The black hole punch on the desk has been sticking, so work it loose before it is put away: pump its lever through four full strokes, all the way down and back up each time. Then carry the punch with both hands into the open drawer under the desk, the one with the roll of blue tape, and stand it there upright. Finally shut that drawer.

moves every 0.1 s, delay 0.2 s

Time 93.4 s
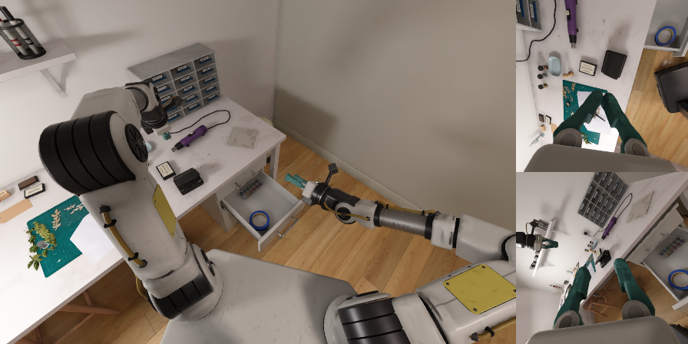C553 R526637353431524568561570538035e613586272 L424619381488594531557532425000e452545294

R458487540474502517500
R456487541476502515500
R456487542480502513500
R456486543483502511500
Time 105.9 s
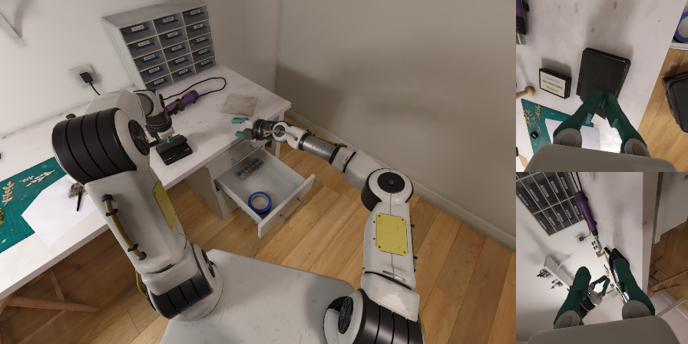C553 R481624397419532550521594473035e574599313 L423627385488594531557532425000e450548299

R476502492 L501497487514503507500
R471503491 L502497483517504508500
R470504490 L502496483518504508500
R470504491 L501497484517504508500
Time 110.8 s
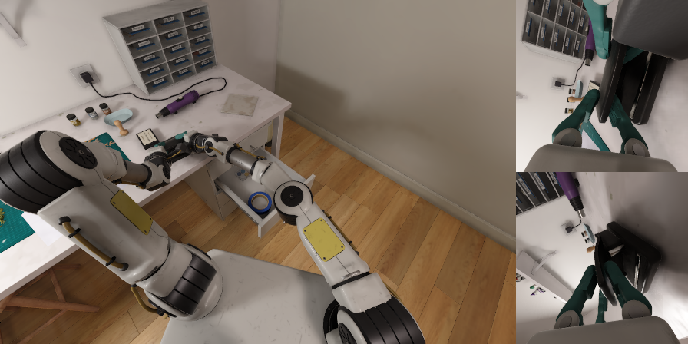C553 R427635393419533549521594473008e524609311 L415635383474533591521594472008e432553292

R502495497 L501496498
R503492496 L502494497
R506488495 L505489496
R509486495 L509487496
R517485496499500500500 L516487496499499500500
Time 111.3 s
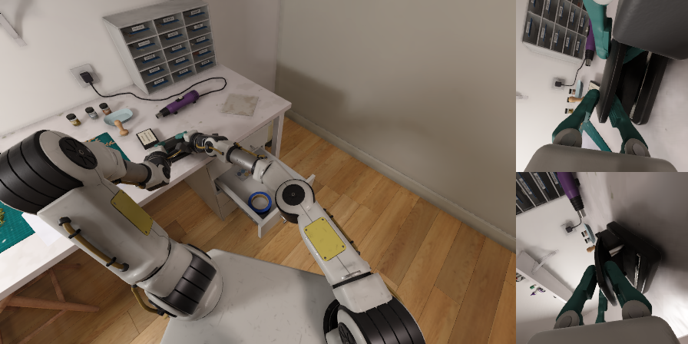C553 R428634392419533549522594473008e525607311 L416634383475533591521594472008e433552291

R525487497498500499500 L524488498499499499500
R534490499497500499500 L534491499498500498500
R541494501496500498500 L541494501497500498500
R545496502496500498500 L545496502496500498500
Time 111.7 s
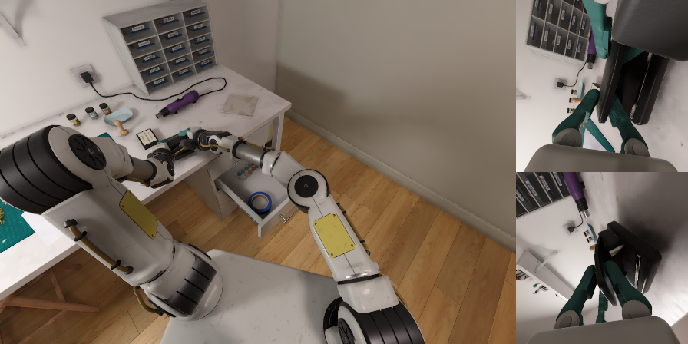C553 R434629391420534549522593472008e534599314 L421629382474534590522593471008e440548289

R546497503496500497500 L547497503496501497500
R546498504497500497500 L547498503497501497500
R547498504497500497500 L548498503497501497500e512498503
R546498504496500497500 L548497502496501497500e511499503
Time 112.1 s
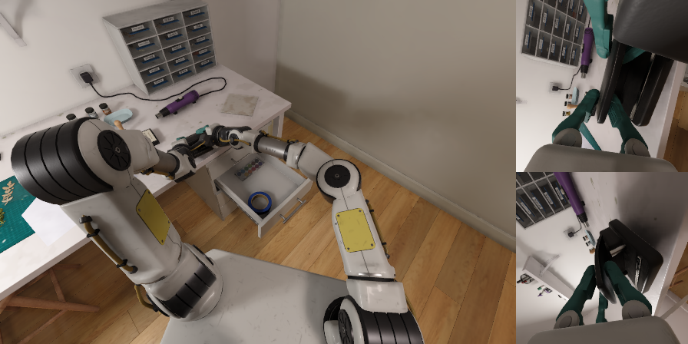C553 R450628392421539547525591467008e549594316 L438628383474539588525591467008e449545290

R546498505496500496500 L548497502496501496500
R546498505496500497500 L548497502497502496500
R547499505496500497500 L549497503497502497500
R546499505496500497500 L548497502496501497500
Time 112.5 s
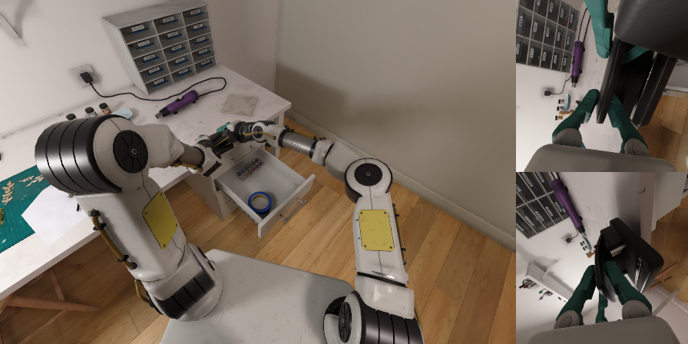C553 R469627394422545544529588462008e563592315 L456628385475545586530588462008e454544292

R546499506497501497500 L548497502496501497500
R543502507497502497500 L545501505497502497500
R540507510497503497500 L541506508498504497500
R532516513498504498500 L533514512498506497500
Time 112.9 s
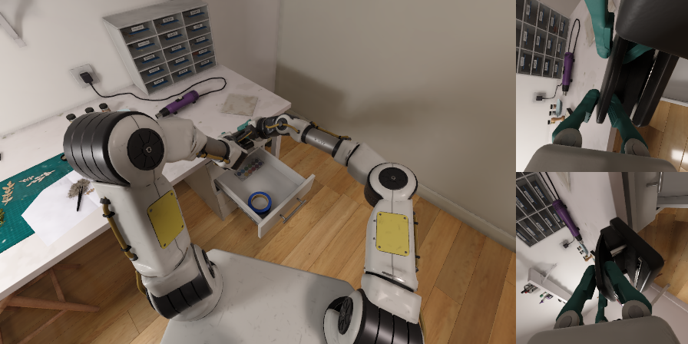C553 R487627395424550541533584458008e574593312 L474628387476551583533584458008e458546296

R527523517499506499500 L527521516499508498500e494522534
R521531521499509499500 L521529521500509499500e491528538
R517537523500510499500 L516535525500510499500
R514540524500511500500 L513537525500511499500
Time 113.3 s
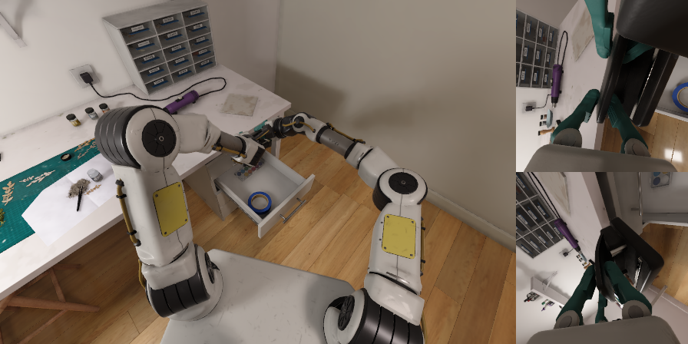C553 R501633400427554542533582453008e579597311 L488634392482554582533582453008e458552307

R514540523500511500500 L513538525501511500500
R515539523500511500500 L514538525501511500500
R514539523501511499500 L513537525501511500500e497540527
R512535521501511499500 L512534523500510500500
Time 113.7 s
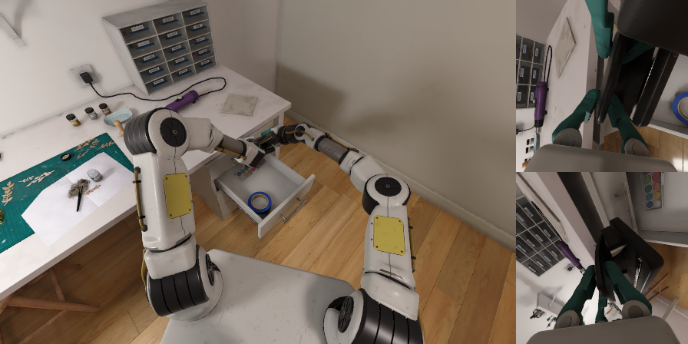C553 R507648409433554551527581449008e576605313 L493649403494555583527581449008e456565321

R510530518500509499500 L510528519500509500500
R508521512500507500500 L508520512500506500500
R505514508500505500500 L505513507501505500500
R502506504 L502505502
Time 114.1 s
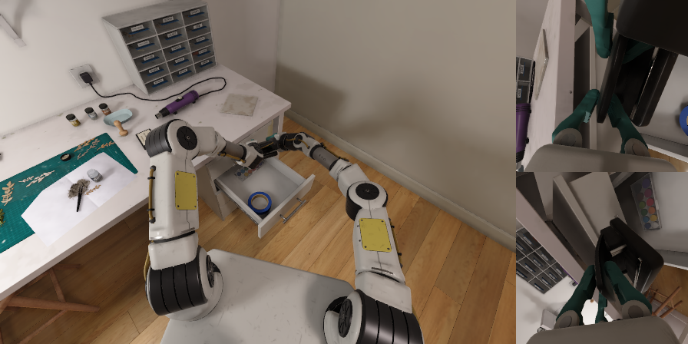C553 R513662418440555559521581446008e568615314 L498663413504555583521581445008e456579330

R501502501
hold
hold
hold
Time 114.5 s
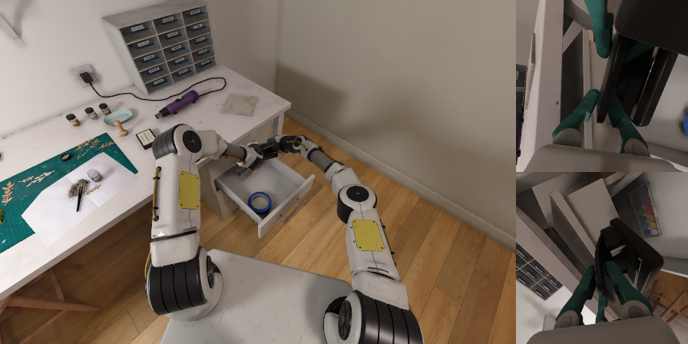C553 R514666420442555561519581445008e565618315 L499667416507555583519581445008e456583332

R500500500 L501499498
R500505500e496506501 L501503498e497508500
R500511500e497513501 L501510498e497514500
R500518500e497520501 L500517498e498520500
R500523500e496525500 L500522498e499524501
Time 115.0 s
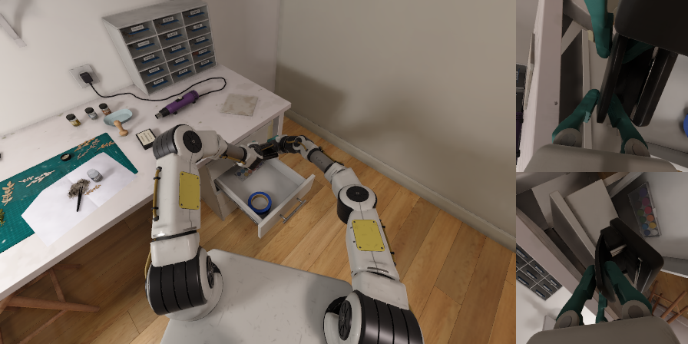C553 R514667420442555561519581445008e565618315 L499667416507555583519581445008e456584332

R500528500e494529500 L500527498e499528502
R500528500e494529500 L500526498e499528502
R500524500e496526500 L500522497e499525501
R500521500e498524500 L501520497e499523500
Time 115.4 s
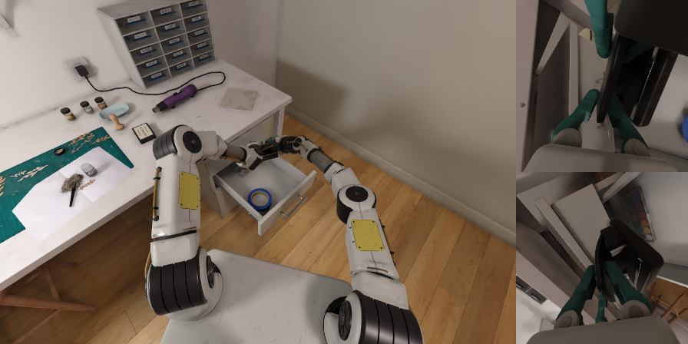C553 R514668420442555561519581445008e565619315 L499668416507555583519581445008e456585333

R500523500e497525500 L501521497e499524500
R500523500e497525500 L501522497e498525500
R500524500e497526500 L500523497e498526500
R500524500e497526500 L501522498e498525500
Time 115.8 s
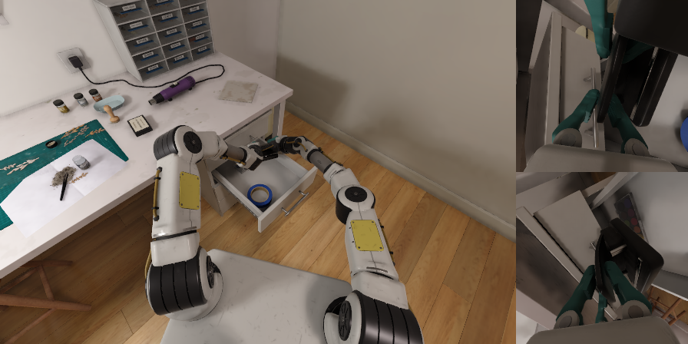C553 R514668420442555561519581445008e564619315 L499668416507555583519581445008e456585333

R500524500e497526500 L500522498e499525500
R500523500e497526500 L500522498e499525500
R500523500e498525500 L500521497e499524500
R500522500e498524500 L501520497e498524500
